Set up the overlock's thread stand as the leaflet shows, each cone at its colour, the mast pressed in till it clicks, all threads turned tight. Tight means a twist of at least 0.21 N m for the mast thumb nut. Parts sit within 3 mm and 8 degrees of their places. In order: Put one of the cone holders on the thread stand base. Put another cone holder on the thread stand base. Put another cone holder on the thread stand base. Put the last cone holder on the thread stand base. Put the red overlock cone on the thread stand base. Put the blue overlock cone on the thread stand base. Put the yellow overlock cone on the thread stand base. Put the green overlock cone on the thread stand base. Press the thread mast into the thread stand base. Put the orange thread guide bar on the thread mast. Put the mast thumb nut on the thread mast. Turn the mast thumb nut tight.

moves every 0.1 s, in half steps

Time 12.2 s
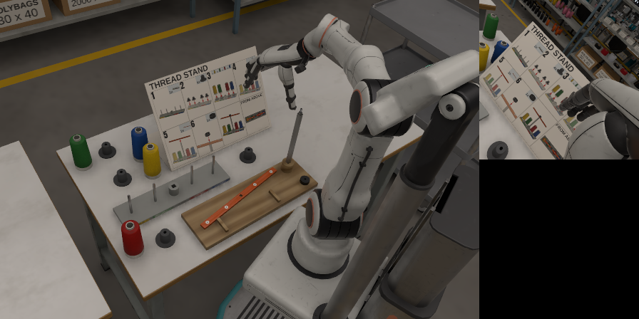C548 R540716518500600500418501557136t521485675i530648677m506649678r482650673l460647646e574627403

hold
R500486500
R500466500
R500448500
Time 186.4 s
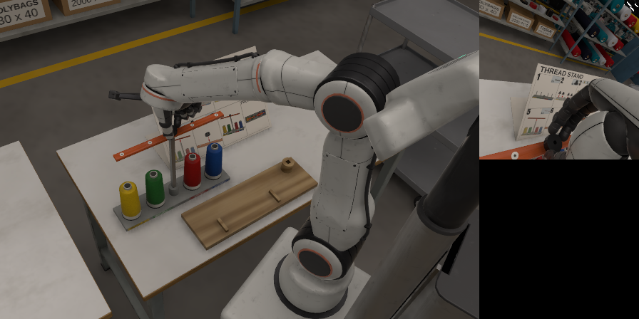C548 R470705464501600505510495599024t521542677i534588679m509588678r486557594l470555584e549598374

R502500500500506500500t500501500i500498500m500499500
R502500500500506500500t501508498i500495499m500498499r500500499l500501499
R502500500500510500500t502514497i499492498m499495498r500500496l500500496
R502500500500540500500m499495498r500500496l501500496
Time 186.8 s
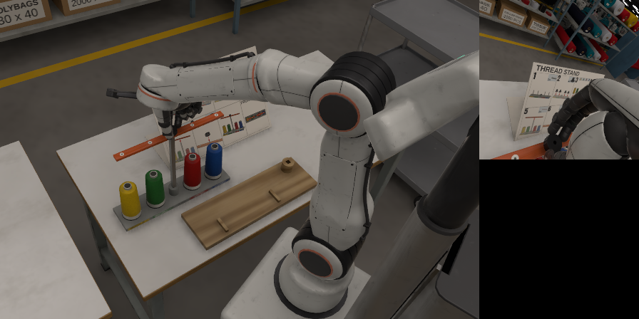C548 R470705464501600505520495598022t521543677i534587678m509587678r486557591l470556582e547598375

R502500502500570500500t502514497i499492498m500494498r500500496l501501496
R500500502500584498500t501514496r500500496l501501496
R500500502498586498500t501517495i498491497m500494497r500500496
R501500504498586498500t502519495i498491497m499493497r500501496l500501497
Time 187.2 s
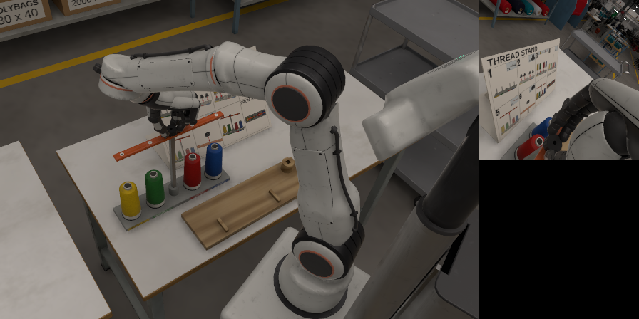C548 R470705464502600504568495573021t520544677i534586678m509586678r486557586l470556577e532603384

R503500504497588496500r500501496l500501497
R503498504497588496500m500493497r499501496l500501497
R504498503498588498500r499501497l500501497
R505498505498586500500
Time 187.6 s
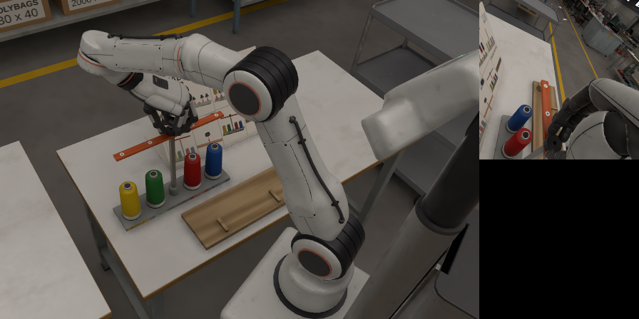C548 R470705464504600501600496506021t520543677i534586678m509586678r486558581l469558573e517613396

R505498505498586500500t504519495r500502498l500501499
R506498503498586498500
R506498503498586498500
R506498503498586500500r499502499
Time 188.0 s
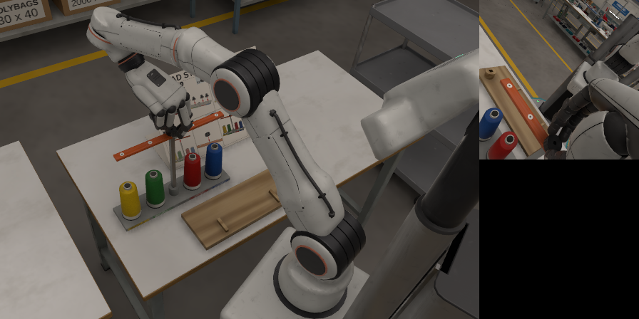C548 R469705464505600498587495451021t520543677i534586678m509586678r486560580l469559573e511623409

R506498503500588502500
R506498503500586502500
R506498503498584502500
R506500503498582502500
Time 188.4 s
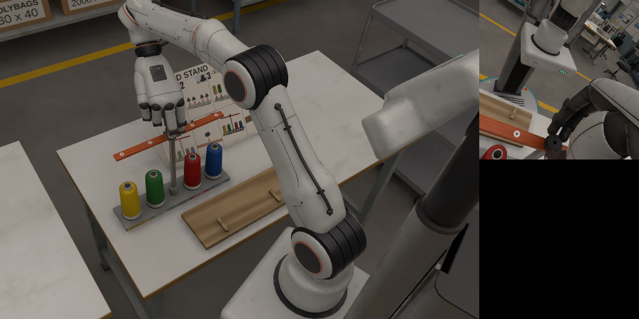C548 R470705464503600496531495405021t520544677i534586678m509587678r485561580l469559572e516625417

R506500501501580504500
R504498501501556504500
hold
hold
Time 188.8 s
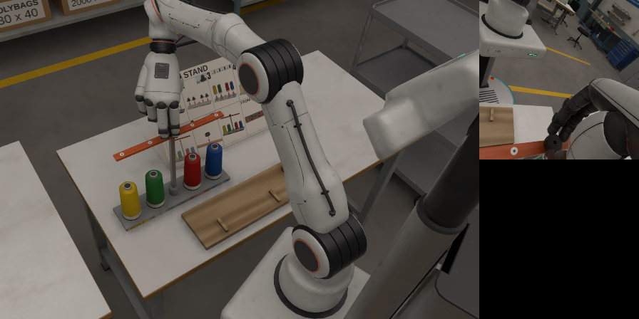C548 R470705464501600495500495400021t520544677i534586678m509587678r485561580l469559572e522622417

R504498499500500502500
hold
Rt504516495
R504500499500498502500t502507498i499496499m500497499
R504500501500496502500t500499500i500501500m500501500
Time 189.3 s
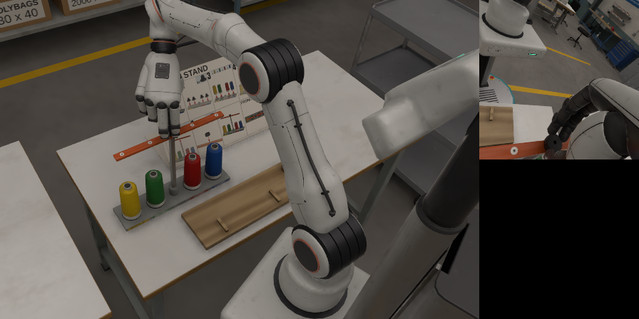C548 R470705464500600495500495400021t521544677i534587678m509587678r485561580l469559572e523621417

R504498501500496500500
R504500499500494500500t500499500i500501500m500502500
R504500499500472500500t500498500i500502500m500502500
R504498499500442500500t500496500i500504500m500503500
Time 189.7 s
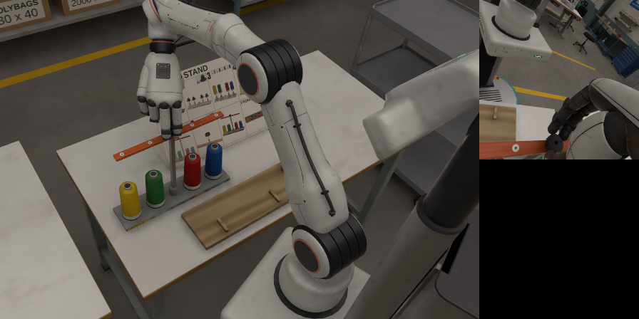C548 R470705464500600495511495401026t520542677i534589679m509590678r485561580l469559572e521623418

R500498498502424498500t501495500i500506500m500506500r501497504l501497504
R500498498502418498500t501497500m500505499r500497509l501497508
R500498498500416498500m500502500r500497509l500499506
R500500498499414496500r500500503l500500503
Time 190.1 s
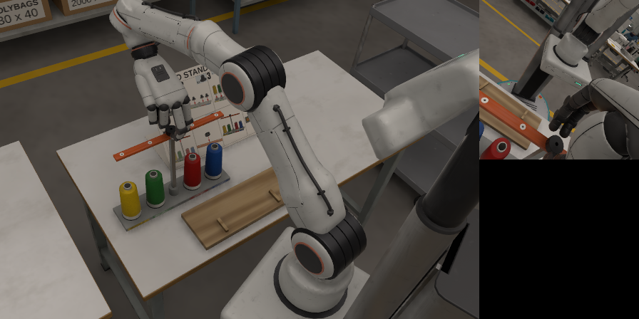C548 R470705465501600496566496425036t521538677i534595679m509596678r486557588l469556579e514625414

R499500496501414496500i499500499r500500503l501500502
R499498496502414498500t500501500r500500503l501500502
R501498496502414498500l500500502
R501498496502414500500r500500503l500500503
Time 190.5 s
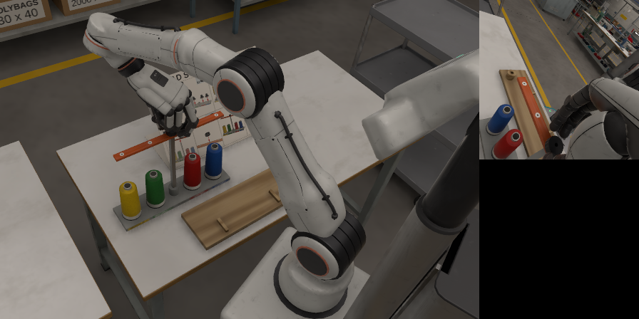C548 R470705464504600498598496480035t521538677i533595678m509595678r486557591l469556582e513619404

R499498496502414500500
R499496496502414500500
R499496496502414500500l501499501
R501496496502414502500
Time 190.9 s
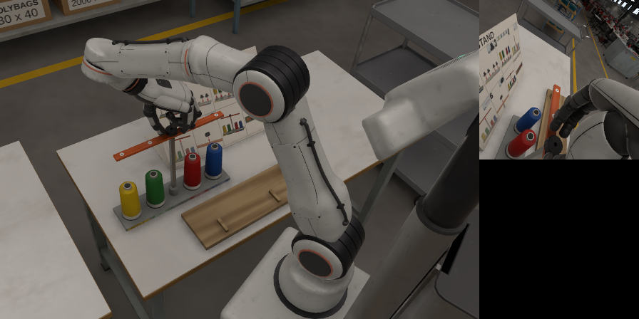C548 R470705464505600501589495545035t521538677i533595678m509595678r486557593l469556584e522608391

R501498496502414502500
R501496496503414504500
R501496496503414504500
R503496496503414504500
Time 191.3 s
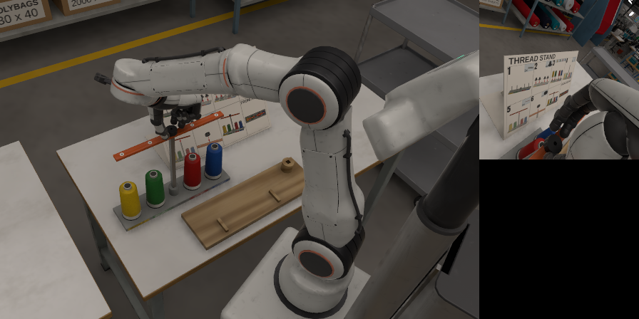C548 R470705465503600504543496590035t521538677i533595678m509595678r486557594l470555585e539600380

R501496496503432504500
R502496498503466504500
hold
hold
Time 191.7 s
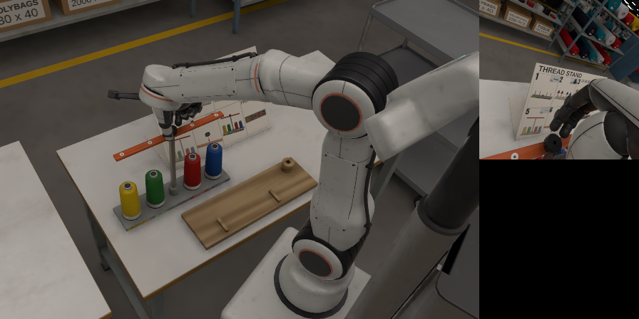C548 R470705464501600505512495599035t521538677i533595678m509595678r486557594l470555585e548598375

hold
R502498498500502500500t500505500i500496500m500495500
R502500500500504500500
R500500500500506500500t500505500i500496500m500494500
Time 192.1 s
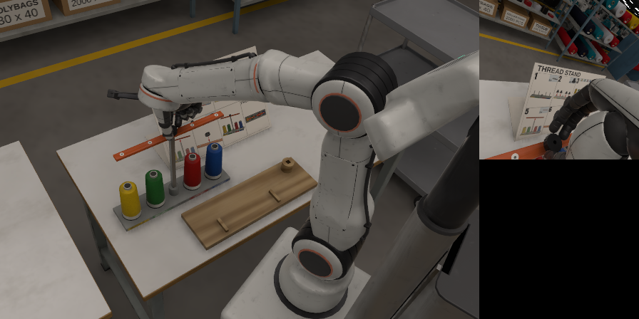C548 R470705464501600505514495599027t521542677i533591678m509590678r486557594l470555585e548598375

R500500500500506500500t500499500i500496501m500494500
R502500500500506500500t500499500m500494500
R502500500500506500500i500495500m500500499
R502500500500506500500t501503499i500498499m500498499
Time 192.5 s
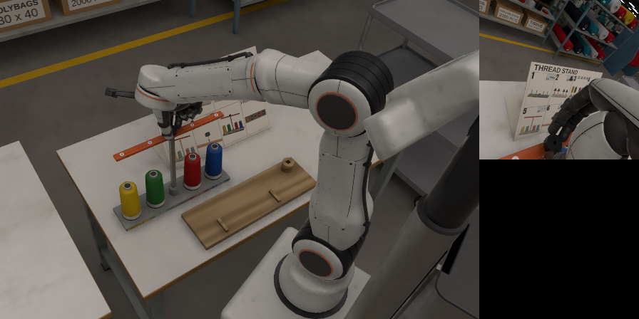C548 R470705464501600505519495598025t521541677i534588679m509588678r486557594l470555585e547598375

R502500500498510500500t501509498i500496498m500495498r500500498l500500498
R502500500498538498500t502514497i499494498m500492498r500500496l501500496
R500498502500570498500i499493498r500500496l501501496
R500498502500584498500t502514496r500500496l501501496
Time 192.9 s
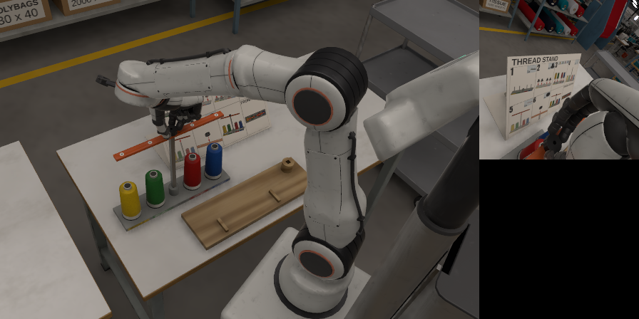C548 R470705464502600504553495584022t521542677i534587678m509585678r486557589l470556581e539600380

R500498502500584498500t502516496i499493498m499494497r500500496l501501496
R501498504500584498500t502517495i498492497m499493496r500501496
R503498504498586498500t503518495m499492496r500501496l500501497
R503498504498584498500r500501496l500501497
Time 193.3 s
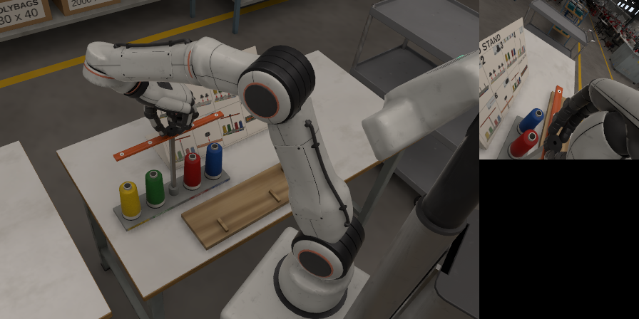C548 R470705464504600502594496535021t520543676i533586678m508585678r486558584l470557576e522608390

R504498503498584498500i499492498r499501496l500501497
R505496505498584498500
R505496505498586498500m500493497r499502498l500501498
R506498503500586500500
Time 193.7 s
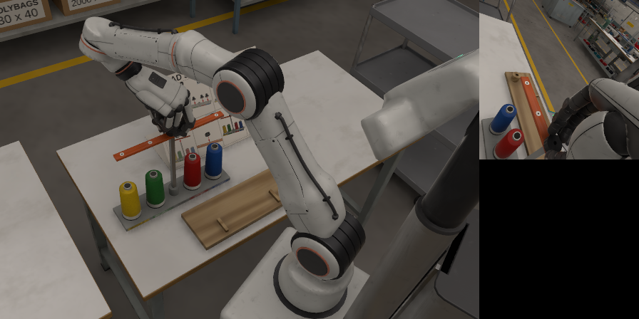C548 R470705464505600499596495471021t519543676i534586678m508585678r486559581l469559573e512619403

R506496503500584500500
R506496503498584500500t505518495r500502498l500501499
R506498503498586502500
R506496503500584502500
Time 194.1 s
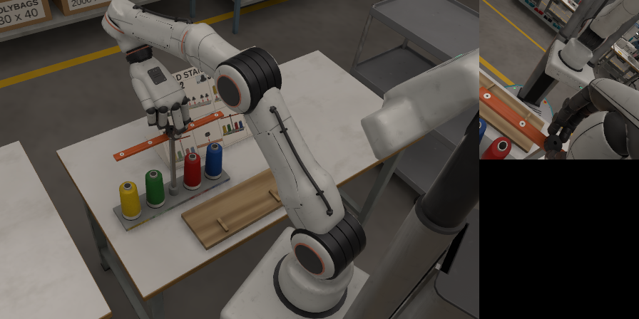C548 R469706464503600497558495419021t519543676i534586678m509585678r486561579l469560572e513625414

R506496503500582502500
R506498503498582502500
R506498501499582504500
R504496501501554504500
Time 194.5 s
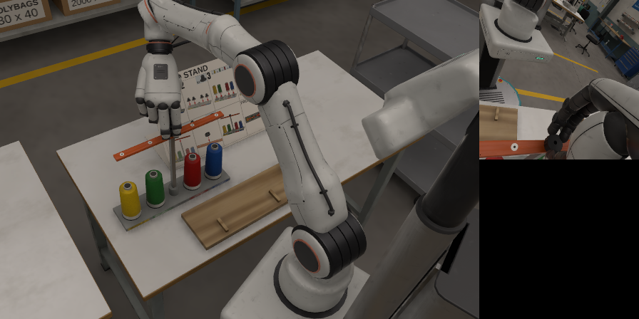C548 R470705464502600495504495400021t519543676i534586678m509586678r486561579l469560572e521623418

R504496501501520504500
hold
hold
R504498501502498502500t503510497i499495498m500495498
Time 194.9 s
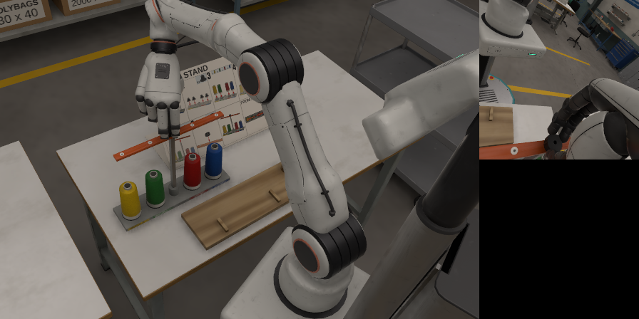C548 R470705464500600495500495400021t520544676i534587678m509586678r486561579l469560572e523622417

R504498501502496500500t500502500i500499500m500499500
R504498499500494500500t500499500i500501500m500501500
R504498499500488500500t500498500i500501500m500501500
R504498501500462500500t500498500i500502500m500502500
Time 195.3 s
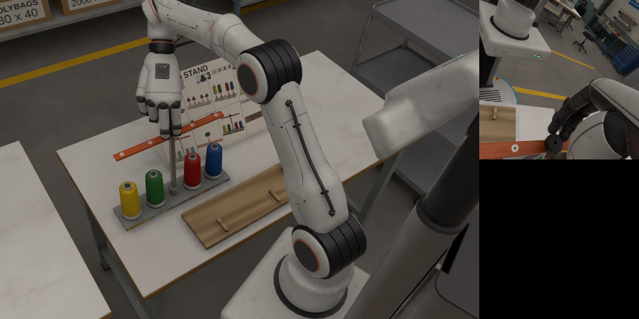C548 R470705464500600495509495401026t519541676i534589678m508588678r486561579l469560572e522622417

R504498499500436500500t500498500i500502500m500502500
R502500500500424500500t501496500i500506500m500506499r500498503l501498503
R502500498500420498500t501498500m500506499r500498505l500499505
R500498498501416496500t501499500i499503500r500496506l501497508
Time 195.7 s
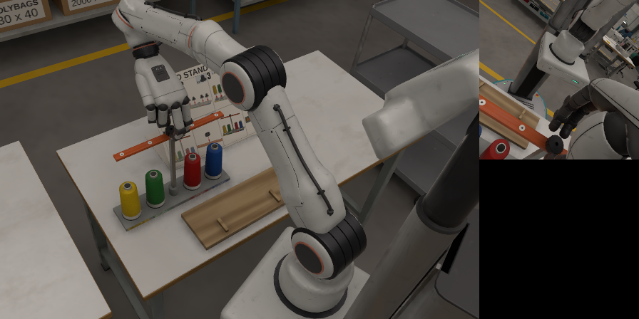C548 R470705465501600496562496422035t520538676i534594678m508595678r486559583l469558576e515625416

R499500496501412496500t501500500m500501500r500498508l500499505
R501500496502410498500r500500506l500500504
R502498498502408498500r500500506l501500502
R501498496502410498500r500500503l501500502
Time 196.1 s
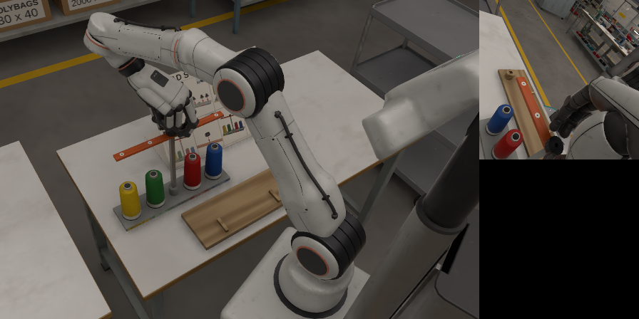C548 R470705464504600498598496479035t521538676i533595678m508595678r486557592l469557581e512620405

R499498496502410500500r500500503l501500502
R500498498502410500500l500499502
R502496498502410500500r500500501
R501496496502412502500l501499501
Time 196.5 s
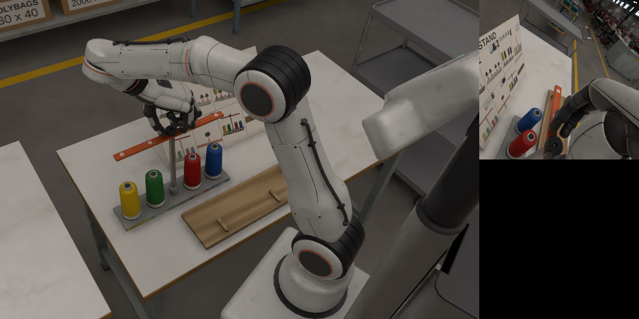C548 R470705465504600501588496546036t521538676i533595678m508595678r486557594l469556584e521609392

R501496494502412502500l501499501
R501498496502410502500
R501498496502410502500
R503496496503410504500
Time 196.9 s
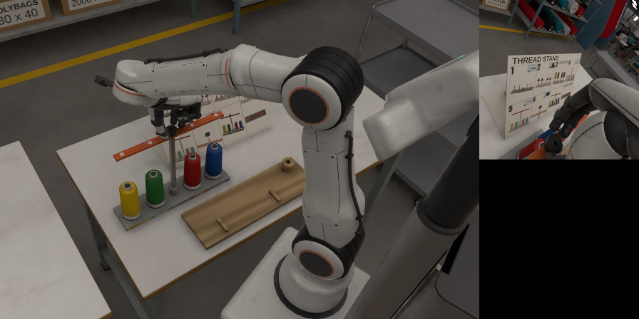C548 R470705465503600503546495589035t521538676i533595678m508595678r486557594l470555584e538601380

R503496496503412504500
R503498496501416504500
R502498498501426504500
R502498498501434506500
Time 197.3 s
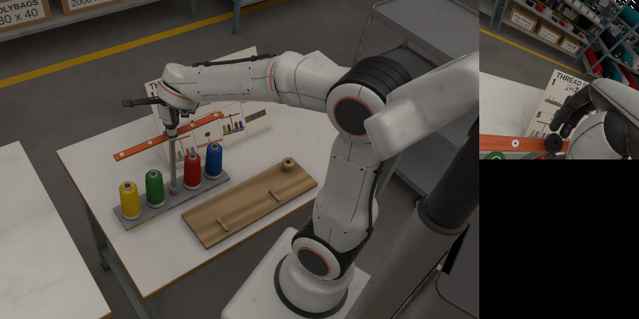C548 R470706464501600504478497598035t521538676i533595678m508595678r486557594l470555585e553598372

R502496500503458506500
R502496502503484504500
hold
hold
